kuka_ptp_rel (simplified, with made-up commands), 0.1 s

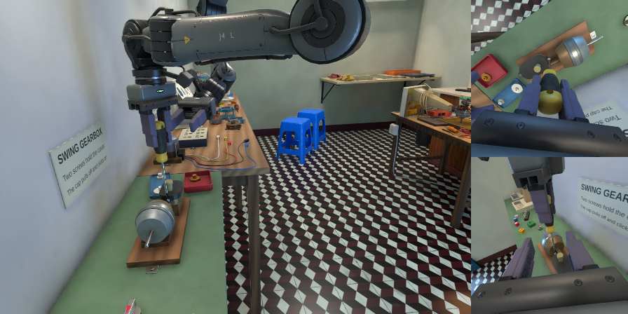R joints 37 41 -124 96 39 13 -141, 260 -19 235, 32 91 -26, 94 -33 1, 52. L joints -14 7 -28 111 -11 -95 3, 296 85 230, 1 0 -100, 59 81 0, 30. Torso joints 728. Base. Camera 120 704 409, 1 -94 -35, -100 1 -4

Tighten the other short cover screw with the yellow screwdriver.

L: PTP_REL {A1 0.16, A2 0.23, A3 -0.36, A4 -0.45, A5 0.51, A6 0.40, A7 1.11}
L: GRIP(0.3)
